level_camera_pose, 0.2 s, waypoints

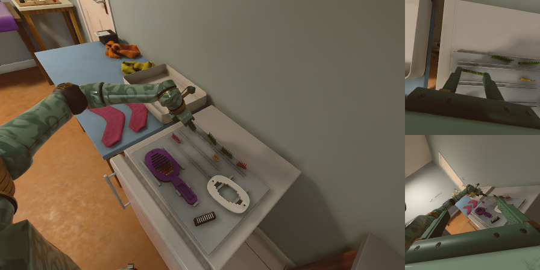R 148 278 -76, -25 5 97, 90 39 21, 110. L -3 551 564, 38 89 26, 57 0 -82, 50. Camera 613, 7 74 67, 100 -10 0
R537570231475505597590539521110 L499638391538589526557500418050

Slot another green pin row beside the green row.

L496635385542589518539500408042
